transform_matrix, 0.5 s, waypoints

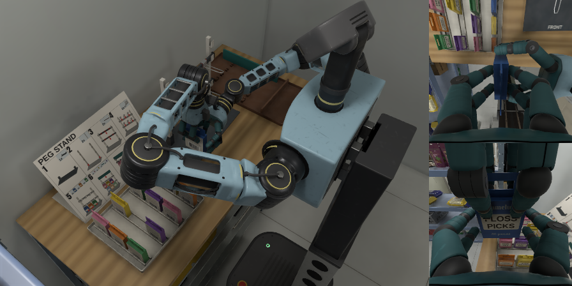R 388 92 1118, -2 98 -20, 100 3 1, 79, tips 19 -48 131, 19 48 131, -19 48 131, -19 -48 131. L 388 98 1156, 1 1 -100, 3 -100 0, 17, tips 19 17 131, 19 -16 131, -19 -16 131, -19 17 131. Base. Camera -84 669 2015, 36 -52 -77, -82 -58 0
right matrix: -0.011 1.000 -0.024 0.388 0.201 0.025 0.979 0.092 0.980 0.006 -0.201 1.118; gripper: 0.079; thumb: 0.019 -0.048 0.131; index: 0.019 0.048 0.131; middle: -0.019 0.048 0.131; ring: -0.019 -0.048 0.131
left matrix: 0.999 0.032 0.005 0.388 0.032 -0.999 0.005 0.098 0.005 -0.005 -1.000 1.156; gripper: 0.017; thumb: 0.019 0.017 0.131; index: 0.019 -0.016 0.131; middle: -0.019 -0.016 0.131; ring: -0.019 0.017 0.131
base: 0.000 0.000 0.000

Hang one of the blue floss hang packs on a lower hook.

right matrix: -0.012 1.000 -0.021 0.388 0.202 0.023 0.979 0.095 0.979 0.007 -0.202 1.117; gripper: 0.068; thumb: 0.019 -0.042 0.131; index: 0.019 0.043 0.131; middle: -0.019 0.044 0.131; ring: -0.019 -0.044 0.131
left matrix: 0.999 0.032 0.005 0.388 0.032 -0.999 0.005 0.098 0.005 -0.005 -1.000 1.157; gripper: 0.002; thumb: 0.019 0.011 0.129; index: 0.019 -0.007 0.128; middle: -0.019 -0.007 0.128; ring: -0.019 0.007 0.127
